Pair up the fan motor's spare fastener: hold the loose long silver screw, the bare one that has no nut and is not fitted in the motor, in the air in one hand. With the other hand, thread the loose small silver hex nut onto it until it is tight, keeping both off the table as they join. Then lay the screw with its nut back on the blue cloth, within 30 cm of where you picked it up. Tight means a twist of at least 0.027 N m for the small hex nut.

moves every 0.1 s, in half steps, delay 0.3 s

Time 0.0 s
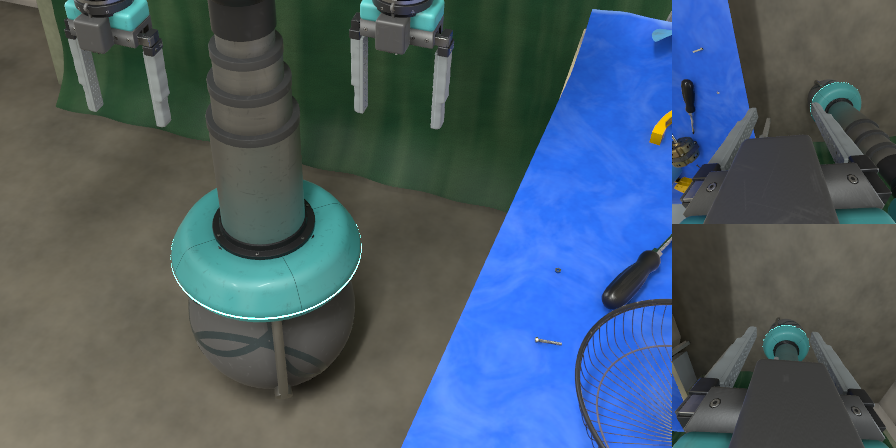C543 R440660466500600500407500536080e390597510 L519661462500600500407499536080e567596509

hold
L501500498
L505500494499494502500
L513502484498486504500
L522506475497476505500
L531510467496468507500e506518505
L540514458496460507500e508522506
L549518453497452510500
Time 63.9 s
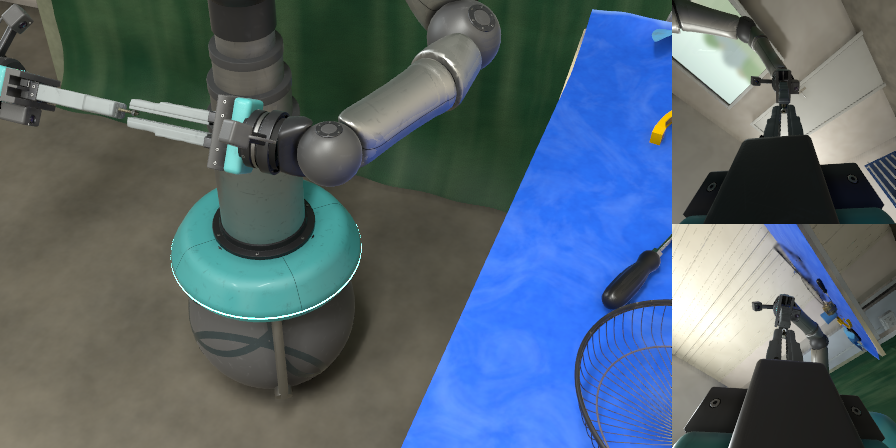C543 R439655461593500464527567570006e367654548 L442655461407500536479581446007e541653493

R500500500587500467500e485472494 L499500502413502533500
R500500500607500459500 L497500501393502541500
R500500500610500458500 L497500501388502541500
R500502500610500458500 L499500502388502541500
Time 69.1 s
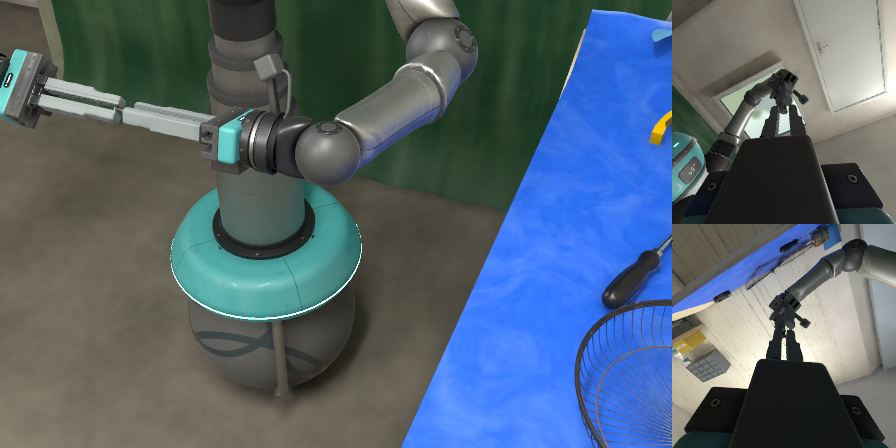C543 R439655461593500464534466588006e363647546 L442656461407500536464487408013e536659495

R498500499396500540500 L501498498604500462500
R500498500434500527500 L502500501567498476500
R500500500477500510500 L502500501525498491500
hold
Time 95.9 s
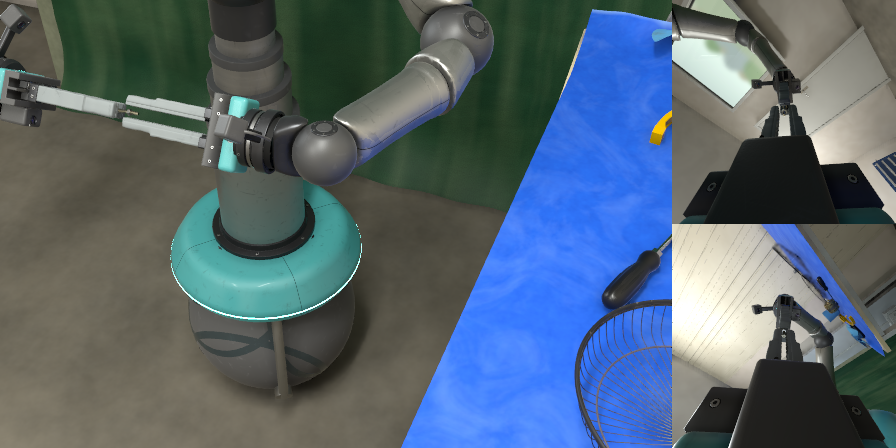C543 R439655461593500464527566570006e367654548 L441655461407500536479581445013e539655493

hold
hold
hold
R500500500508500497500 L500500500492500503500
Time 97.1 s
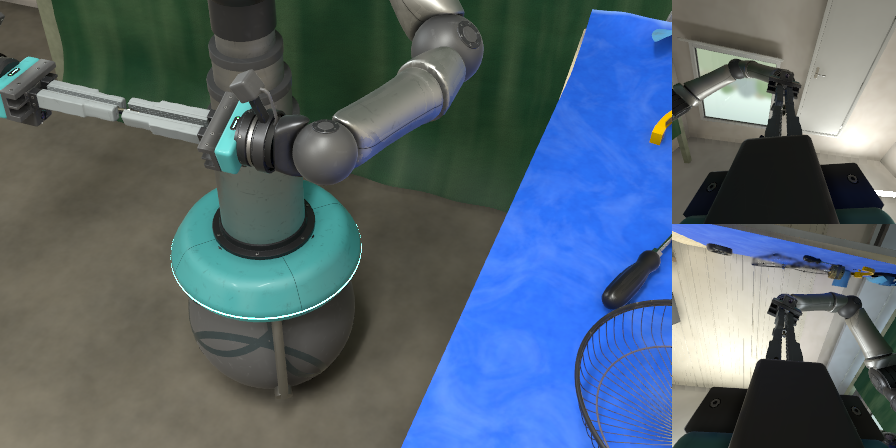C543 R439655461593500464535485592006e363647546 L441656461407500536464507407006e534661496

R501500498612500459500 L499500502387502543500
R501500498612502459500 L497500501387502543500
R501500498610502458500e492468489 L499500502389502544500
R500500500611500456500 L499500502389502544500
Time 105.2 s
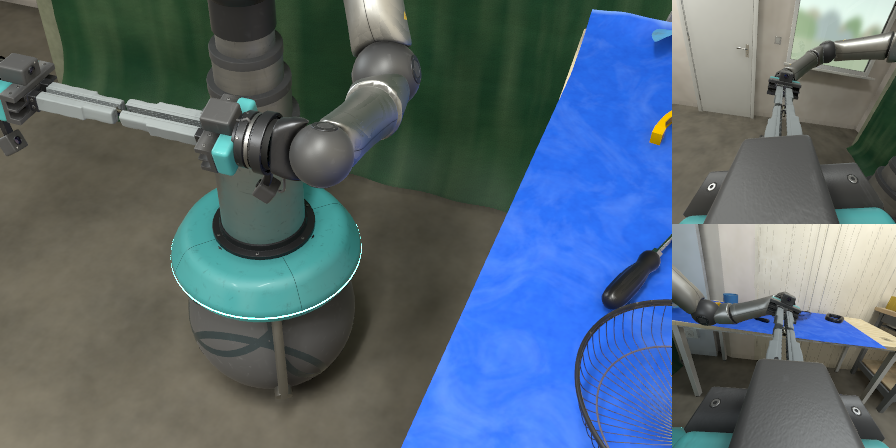C543 R439656460593500464465518408006e359625537 L441656461406500535535496593006e517673502

R501498498610500458500 L499502502390502542500
R501498498604500462500 L499500502396500538500
R500498500566500473500 L499500502432500526500
R501500498525500491500 L499500502475502509510
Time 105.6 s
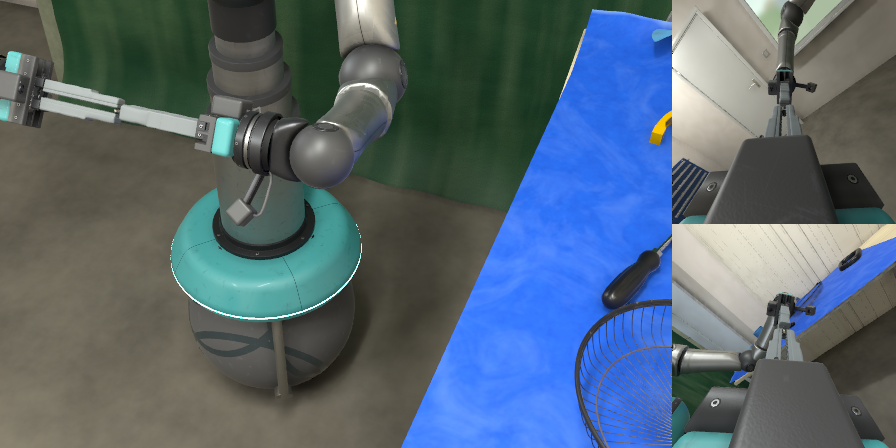C543 R439655461593500464482587453006e360619534 L441656461407500536524574563006e512674502

R501500498 L499500502495502502507
L500500500500500500500
hold
R499500502492500503500 L501500498508500497500
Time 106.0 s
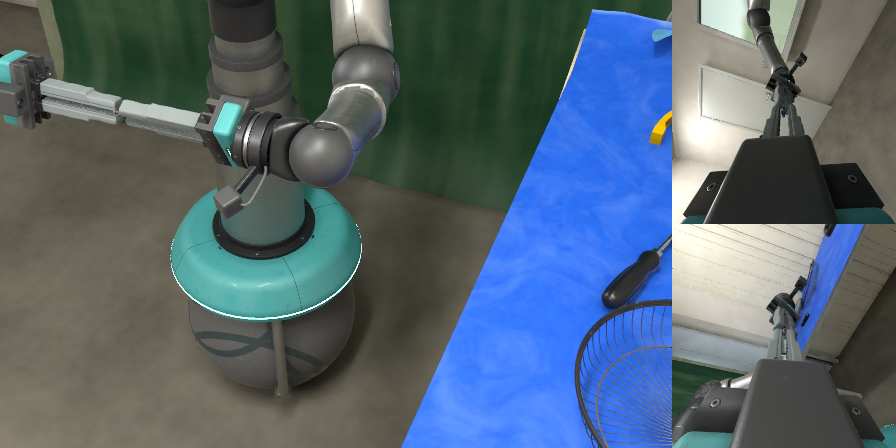C543 R439655460593500464492598481006e361617533 L440656461407500536515591538016e511674502

R500500500455500517500 L500500500545500483500
R500502500414500532500e494520511 L500500500587500467500e522492498
R500502500394500539500 L500500500607500459500
R500500500388500541500 L501500498610498458500
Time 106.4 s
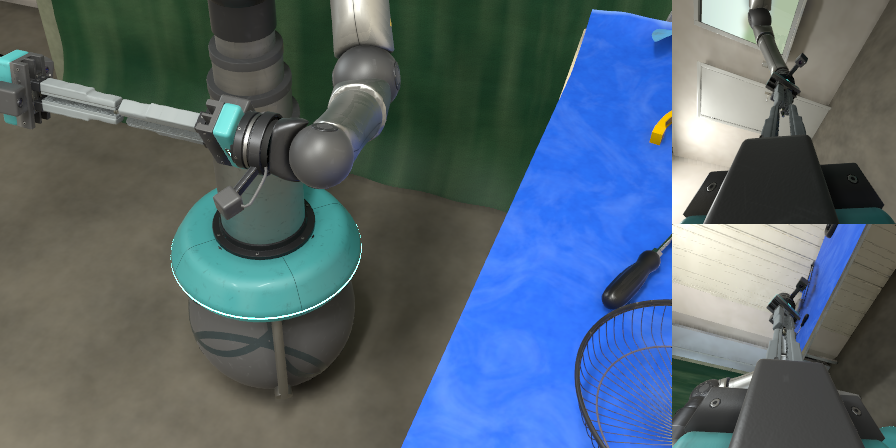C543 R439655460593500464487594468006e361618534 L440656461407500536519584550013e511674502

R500500500389500544500 L500500500610498458500
R500500500389500544500 L502500501611500456500
R500500500390500542500e498526512 L500498500613500457500
R498500499388500541500 L500498500612500459500
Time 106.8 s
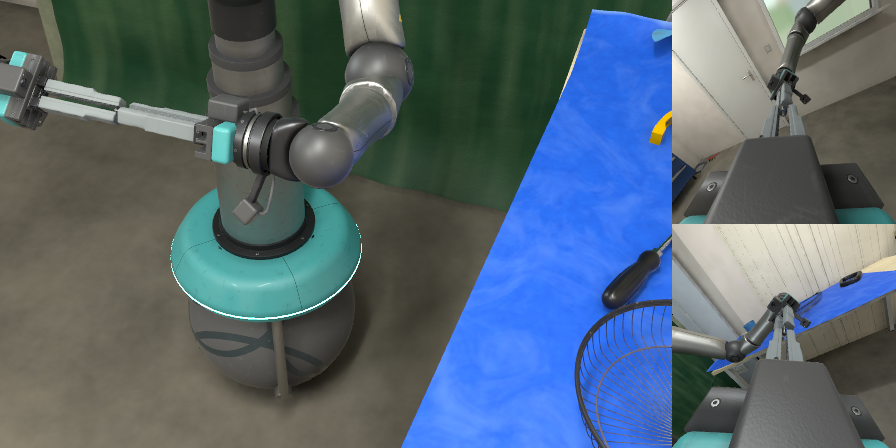C543 R439655460593500464466536413006e359624537 L440656461407500536535516592013e516673502

R499498497388500541500 L500500500610498458500
R501500498390500542500 L500502500611500456500
R500500500390500542500 L500500500612500459500
R500500500390500542500e503524508 L500498500612498459500
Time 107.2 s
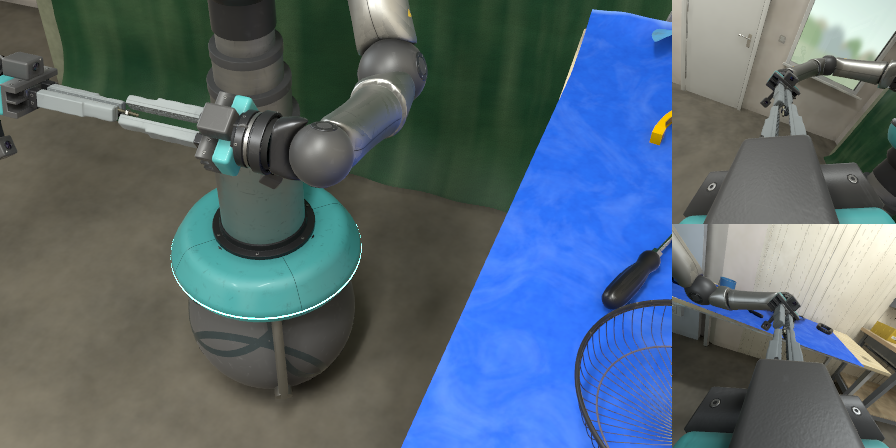C543 R439655460593500464469451419006e359630540 L440656461407500536527434570013e521671501

R500498500390500542500 L500500500610498458500
R500498500388500541500 L501500498610500458500
R500500500388500541500 L500500500612500459500
R500500500390500542500 L500498500613498457500
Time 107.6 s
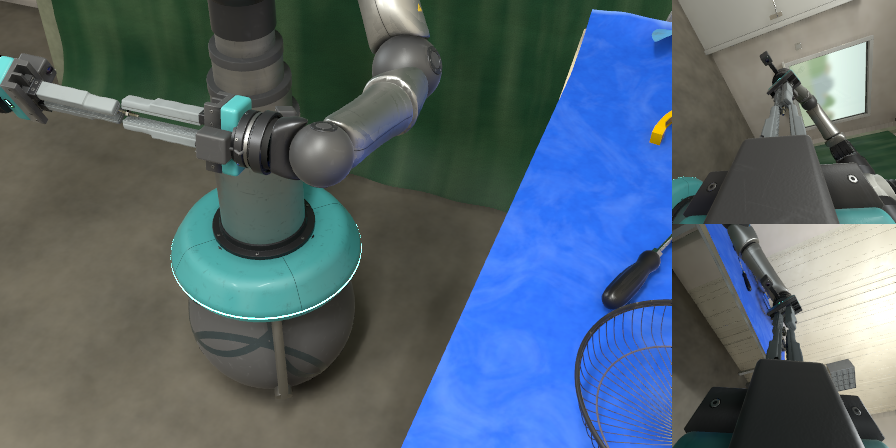C543 R439655460593500464493402482006e360636542 L440656461407500536499400498013e525668499

R502498501390500542500 L501498498613498457500
R502498501390500542500e509526509 L501500498612500459500
R500500500390500542500 L500502500612500459500
R500500500388500541500 L500500500612498459500
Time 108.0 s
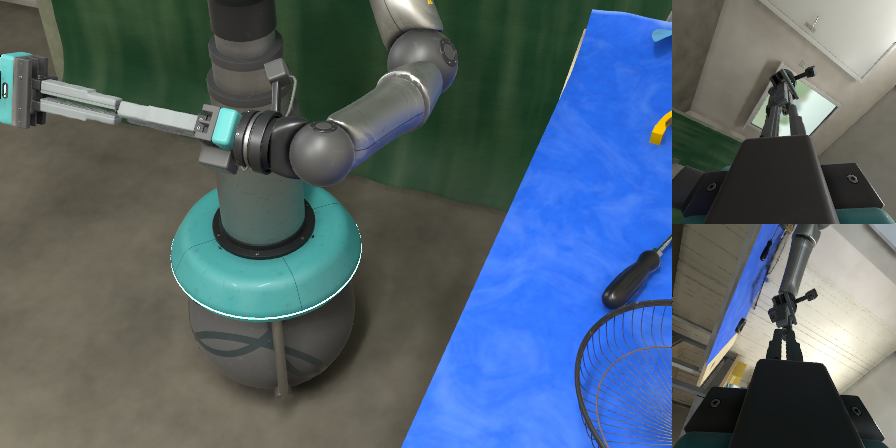C543 R439655460593500464523422559006e361643545 L440656461407500536472438427013e530665498

R500500500388500541500 L502498501610498458500
R502500501390500542500e512524506 L502500501610500458500
R502500501389500544500 L501500498612500459500
R500500500396500540500 L501500498605498462500
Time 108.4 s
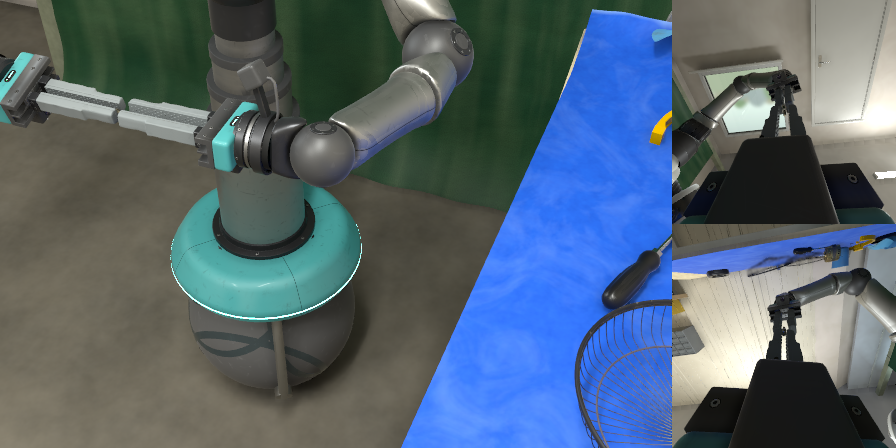C543 R439655460593500464536498593006e364650547 L440656461407500536465519408013e535660496

R500500500435500525500 L501500498567498476500
R500500500477500510500 L500500500525500491500
L500500500504500497500
R500500500500500500500
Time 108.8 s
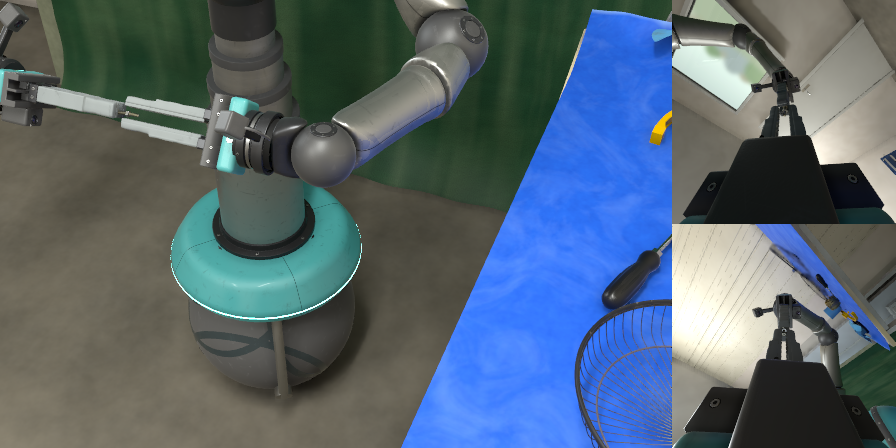C543 R439655460593500464527565570006e367654548 L441656461407499536478580444013e538656494

hold
L499500502500500500487
hold
L500500500
R500502500
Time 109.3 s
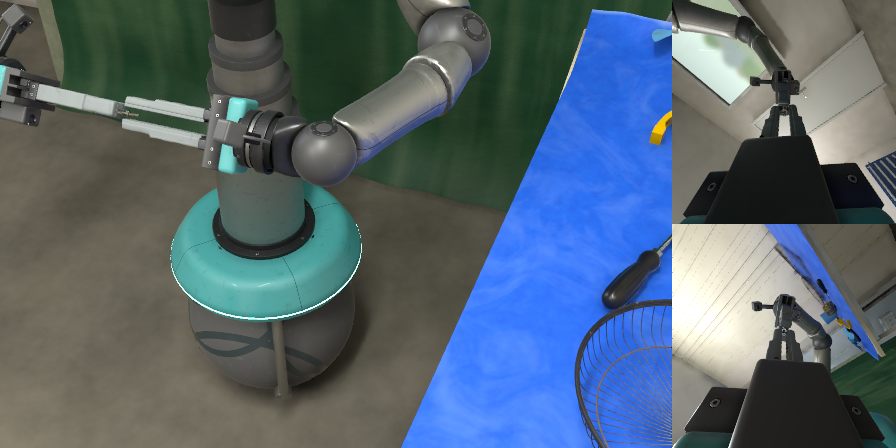C543 R439655460593500464527567569006e367654548 L441656461407500536479581446013e538656494

R500502500508500497500 L500500500492500503500
R500502500545500483500 L500498500455502517500e496506500
R500500500587500467500 L499498502413502533500
R498500499607500459500e481468493 L497498501393502541500
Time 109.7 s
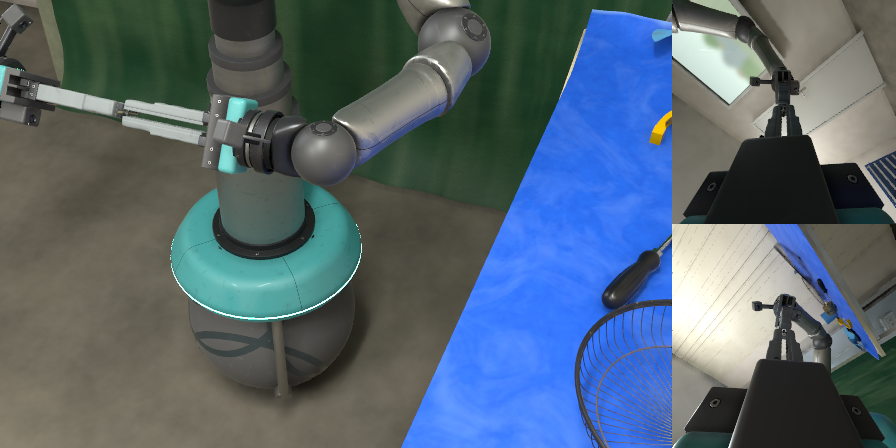C543 R439655460593500464527567569006e367654548 L441656461407500536479581445006e538656494

R498502499610500458500 L499498502390500542500
R499502497612500459500 L499500502387500543500
R501502498612500459500 L499500502387502543500
R500502500612500459500 L499498502390502542500
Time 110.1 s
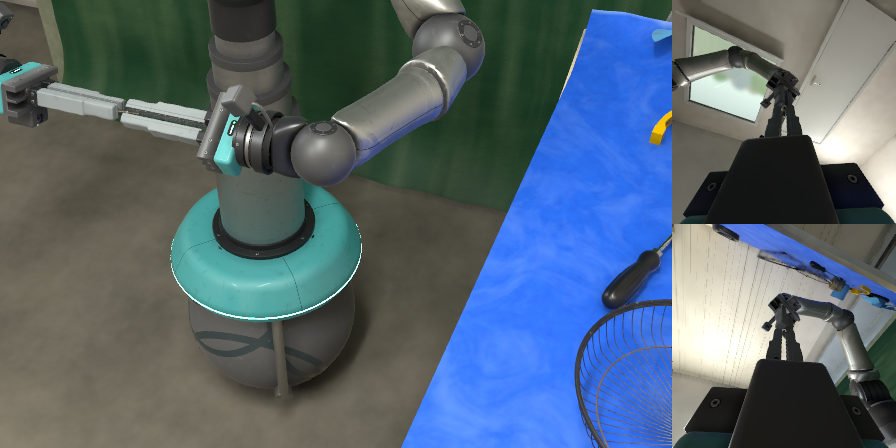C543 R439655461593499464536507593006e364649546 L441656461407500536465528410006e535660496

R500502500612500459500 L497498501390502542500
R501502498612500459500e489466490 L499500502387502543500
R501502498612500459500 L499500502387502543500
R500502500610500458500 L499500502390502542500
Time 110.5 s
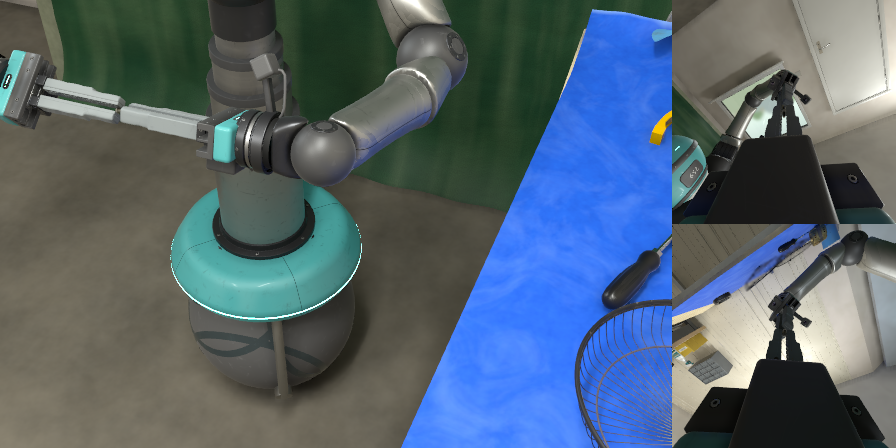C543 R439655460593500464524428564006e361643545 L441656461407500536470444422006e530665498

R500502500610500458500 L497500501390502542500e479512505
R500500500612500459500 L497500501389502544500
R503500499612500459500e495460484 L500500500387500543500
R502500501610500458500 L499500502387500543500
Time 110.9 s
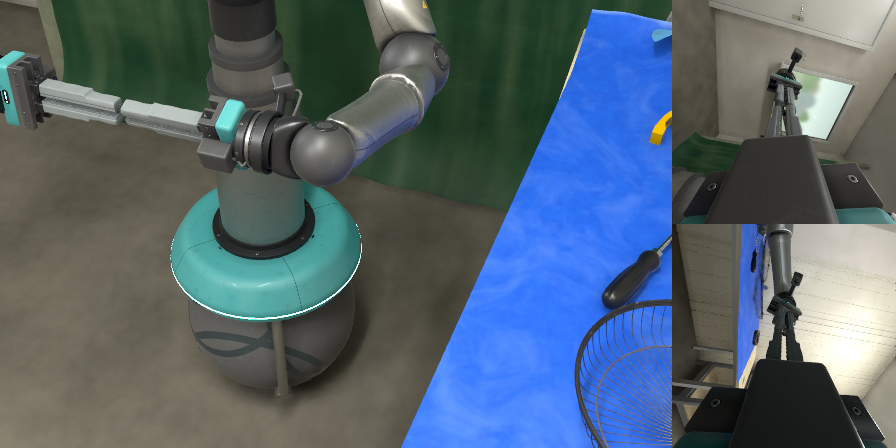C543 R439655460593499464495401490006e360637542 L441656461407500536496401490006e525669500

R502498501610500458500 L499500502387502543500
R500498500613500457500 L497502501387502543500
R501500498612500459500 L498502499390500542500
R503500499611500456500 L499502502390500542500
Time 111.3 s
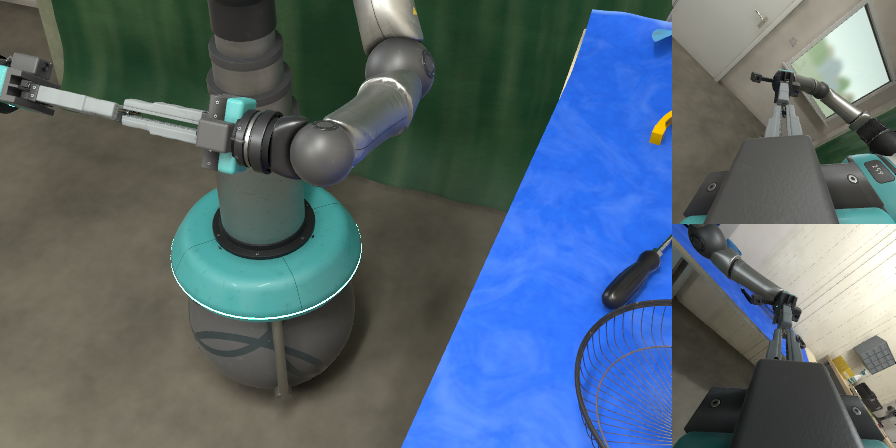C543 R439655460593500464470444423006e359630540 L441656461407500536525428565006e520671501

R502498501611500456500 L499502502388502541500
R500498500611500456500 L499502502387502543500
R500498500610500458500e507466483 L499502502387502543500
R501498498610500458500 L499502502387500543500
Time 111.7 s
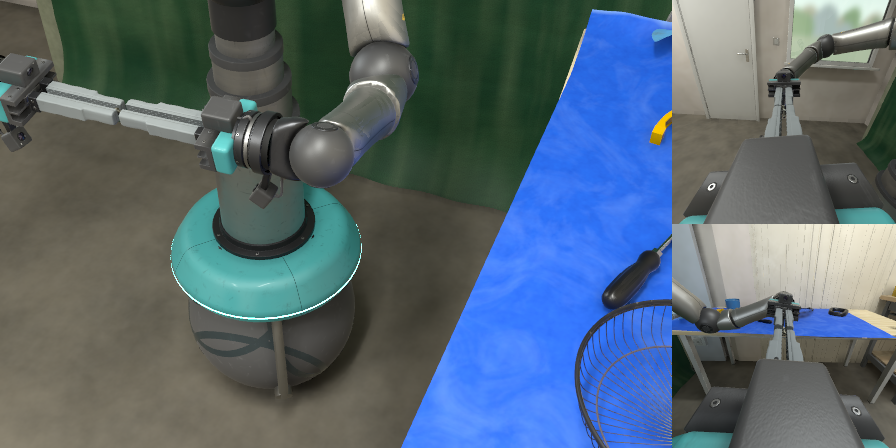C543 R439656461593500464465528411006e359624537 L440656461407500536536506593006e515673502

R501498498604500460500 L499500502396500540500
R501500498568500474500 L499502502433500524500
L499500502475502509500
hold
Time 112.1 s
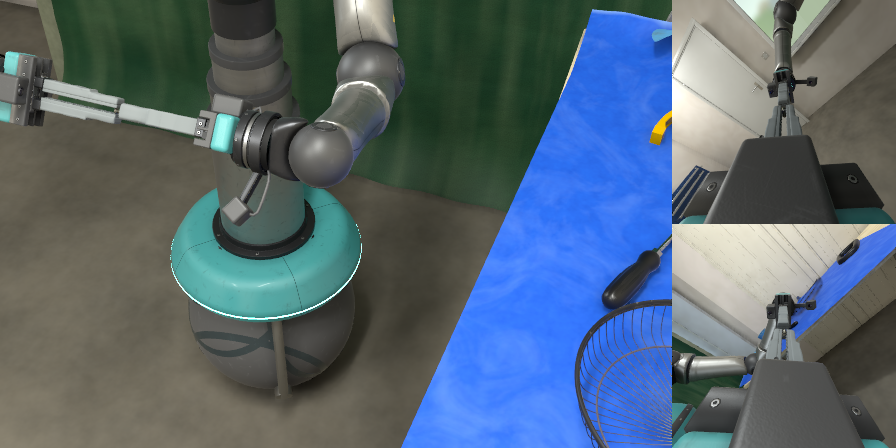C543 R439655461593500464485591462006e361618534 L440656461407500536521580556006e511673503

hold
L499500502500500500510
L499498502500500500507
hold
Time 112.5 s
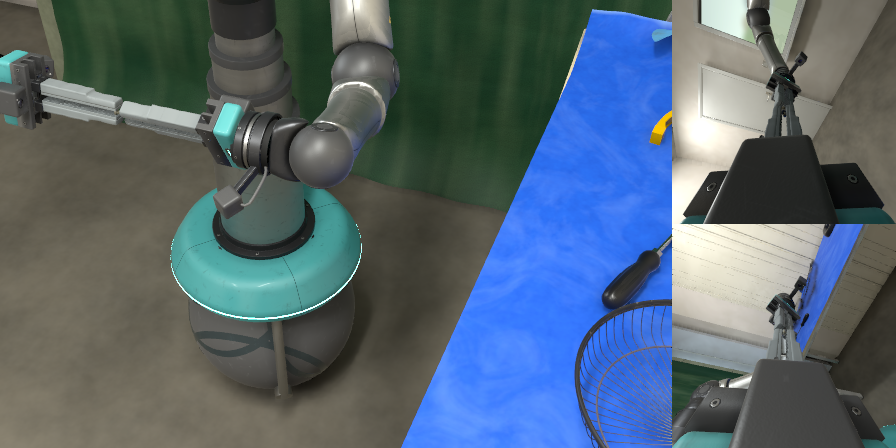C543 R439655461593500464492598481006e361617533 L440656461407500536515591538006e511673503

hold
R501500503492500503500 L501500498508500497500
R501500503455498517500 L501500498545500483500
R500500500414498532500 L500500500587500467500
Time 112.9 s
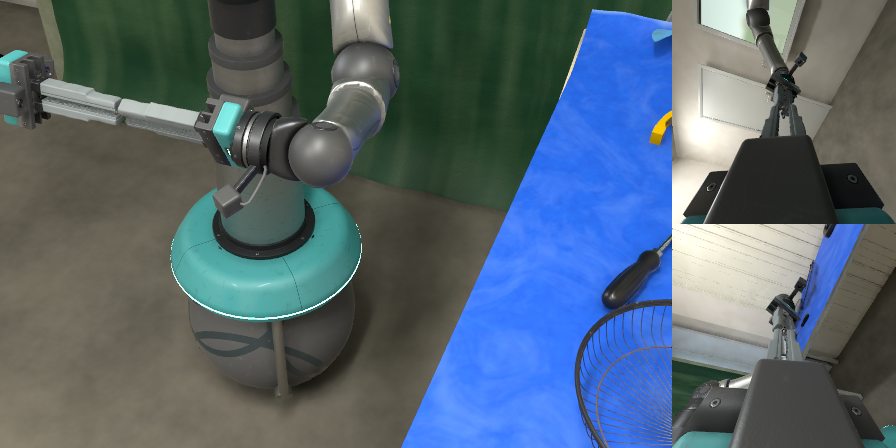C543 R439655460593500464492598481006e361617533 L440656462407500536515591538013e511674503

R498502499394500539500e494522511 L500500500607500459500
R500500500390500542500 L500500500610500458500
R500498500390500542500 L500498500610500458500
R500500500390500542500 L500498500611500456500e525490495
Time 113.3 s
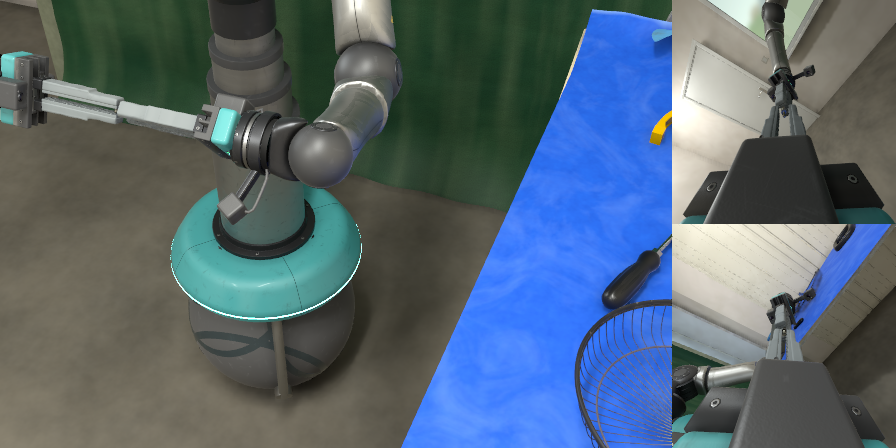C543 R439655460593500464478579443006e360621535 L440656461407500536528564572013e513673502

R498502499388500541500 L500500500613498457500
R499500497387500543500 L501500498613498457500
R499500497390500542500 L500500500612500459500
R500498500390500542500 L500500500610500458500
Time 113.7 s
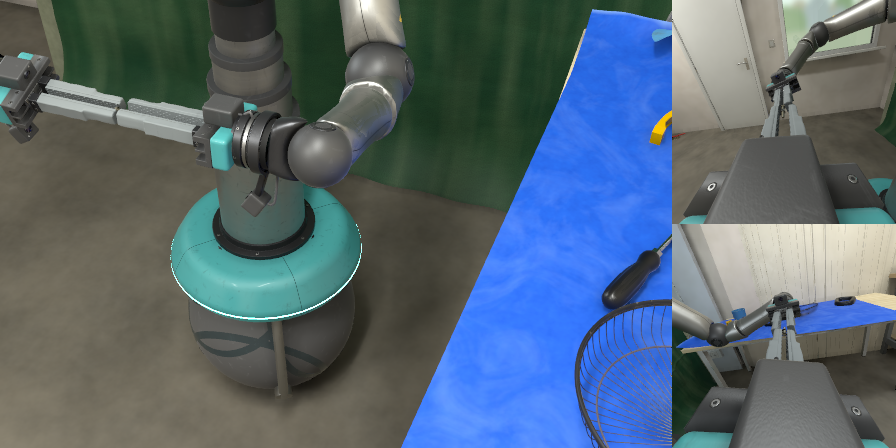C543 R439655461593500464464504407006e359627538 L440656461407500536536483592013e518672501

R500500500388500541500 L500500500610500458500
R500500500388500541500e503528511 L500500500613500457500
R500500500388500541500 L500500500613498457500
R500498500390500542500 L500500500610498458500
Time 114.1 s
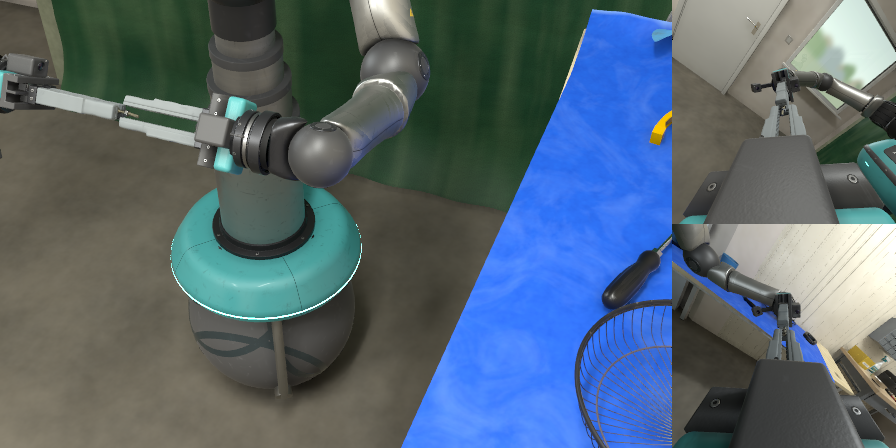C543 R439655460593500464476426437006e359634541 L440656461407500536518414547013e522670500

R500498500390500542500 L502500501612500459500
R501498498390500542500 L501500498612500459500
R502500501388500541500e509528509 L501500498612498459500
R502500501388500541500 L501498498610498458500
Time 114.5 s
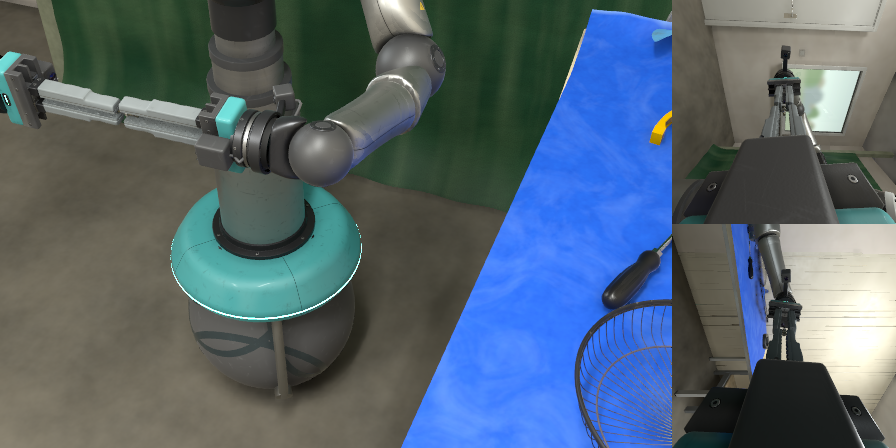C543 R439655460593500464505401513006e360639543 L440656462407500536488406468013e527667499

R502498501390500542500 L500500500610500458500
R500500500390500542500 L500500500613500457500e527474487
R499500502390500542500 L500500500612498459500
R500500500390500542500 L501500498612498459500
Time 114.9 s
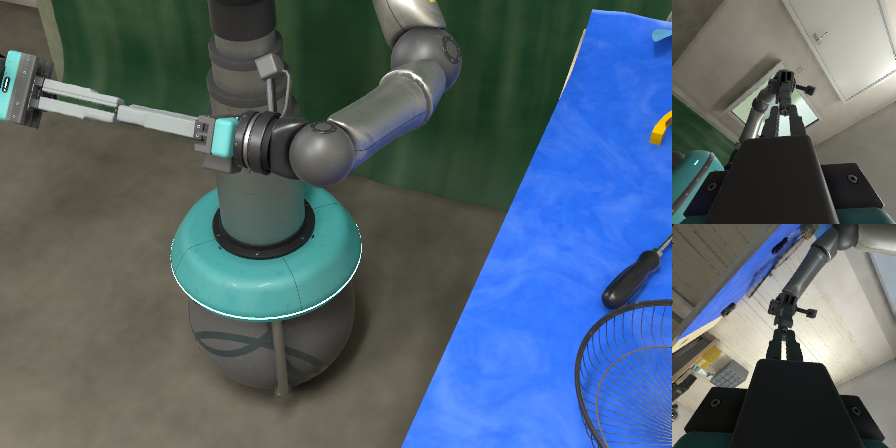C543 R439655460593500464531447579006e363646546 L440656461407500536466465412013e531663497

R502500501390500542500e513524505 L500498500612500459500
R500500500396500538500 L501498498604500462500
R500498500435500525500 L500500500565498475500
R500500500475500509500 L500502500525498491500
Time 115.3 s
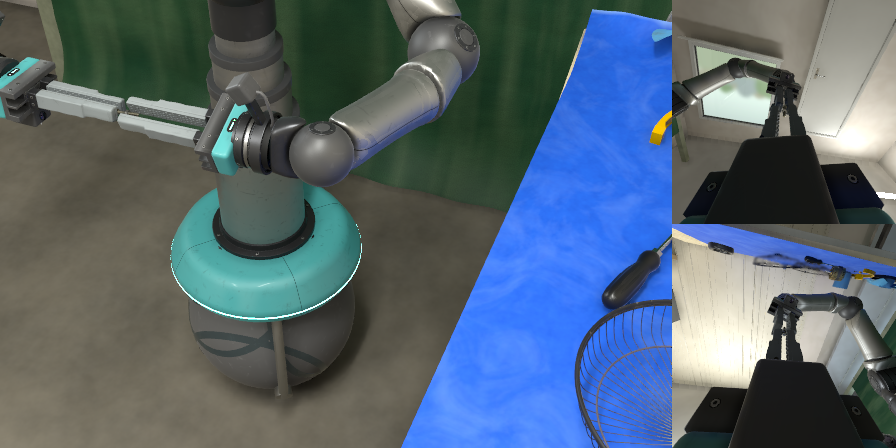C543 R439655460593500464535530589006e365652547 L440656461407500536469550419013e536658494

R500500500
L500500500
hold
hold
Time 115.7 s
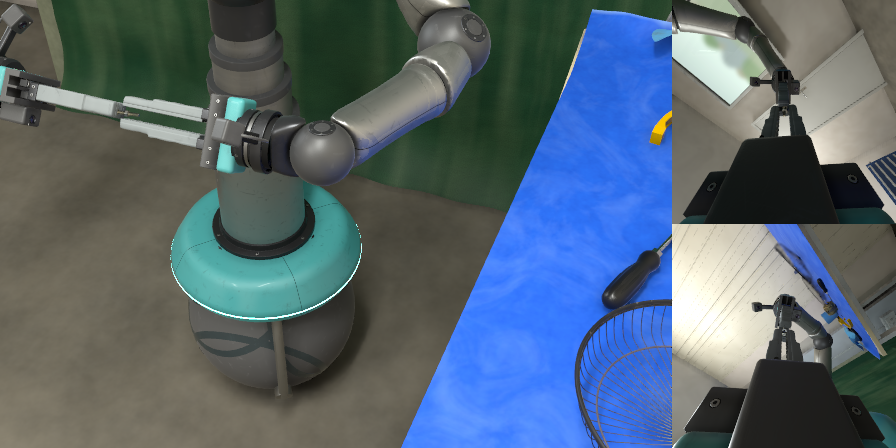C543 R439655460593500464527567569006e367654548 L440656461407500536479581446013e538656494

hold
L499498502
hold
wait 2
L501500498
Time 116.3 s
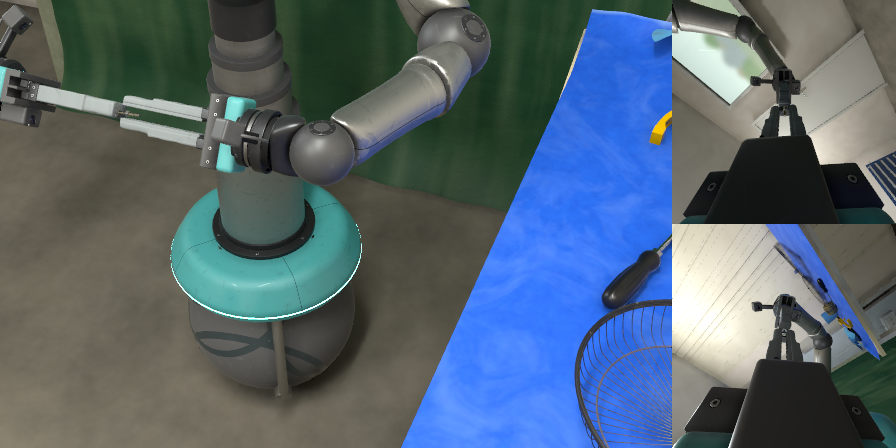C543 R439655460593500464527567569006e367654548 L440655462407500536479581445013e538656494

hold
L503500499
L502500501500500500487
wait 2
L500500500
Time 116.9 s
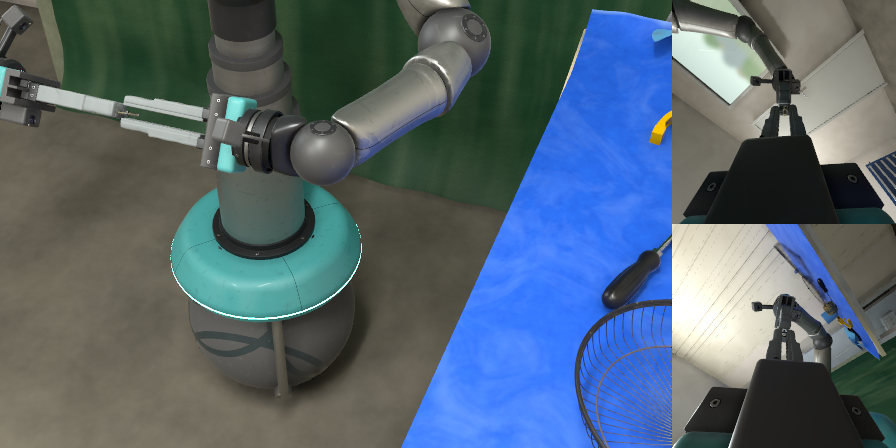C543 R439655460593500464527567569006e367654548 L440655461407500536479581445012e538656494

R500502500508500497500 L500500500492502503500
R500500500547500484500 L500500500455502517500
R498500499586500468500 L499498502414502532500
R498500499606500461500 L499500502393500541500
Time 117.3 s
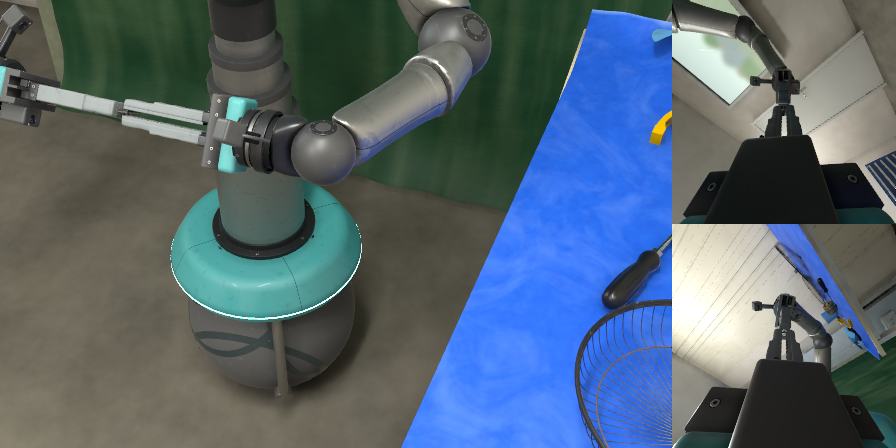C543 R439655461593499464528565570006e367654548 L440656461407500536478580444006e538656494

R500500500610500458500e484468492 L499500502389500544500
R501500498613500457500 L498500499389502544500
R501500498613500457500 L498500499388502541500
R500502500610500458500 L497500501388500541500
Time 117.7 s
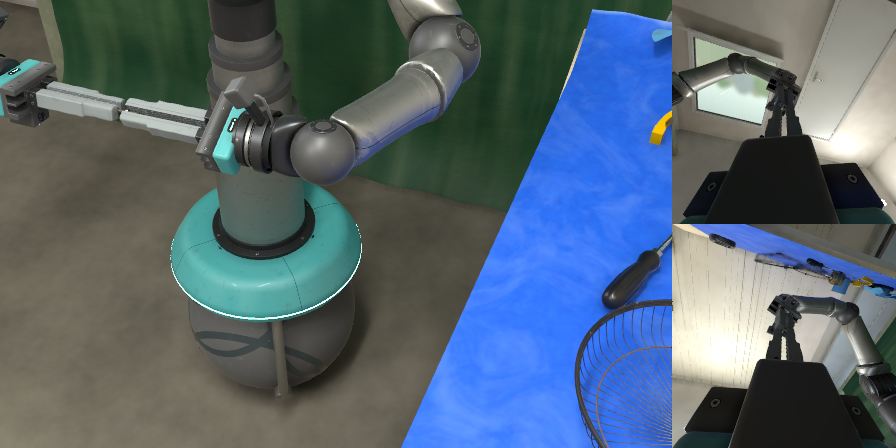C543 R439655461593500464536496593006e364649546 L440656462407500536465517408006e534661496

R500502500610500458500 L499500502387500543500e482518509
R500502500612500459500 L499500502390502542500
R501502498612500459500e490466488 L499500502390502542500
R500500500610500458500 L499500502387502543500
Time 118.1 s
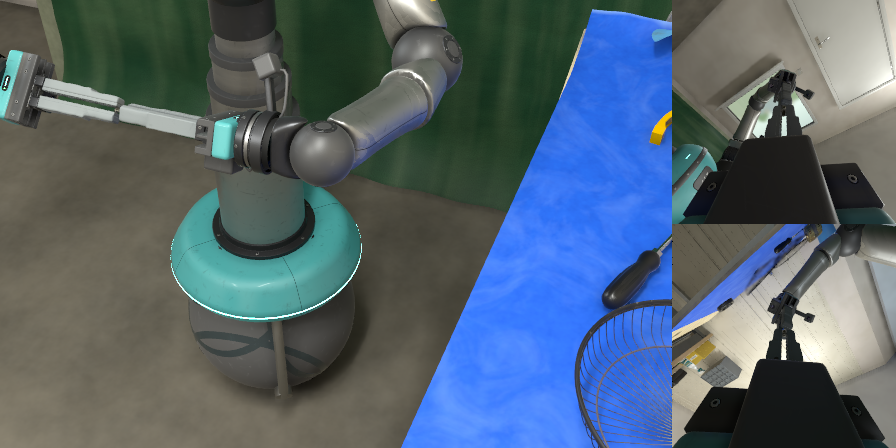C543 R439655460593500464522421557006e361643545 L440656461407500536473435429006e529665498

R500500500610500458500 L497500501387502543500
R501502498612500459500 L497500501390500542500
R503502499613500457500e497466485 L499500502389500544500
R502500501610500458500 L499500502387502543500
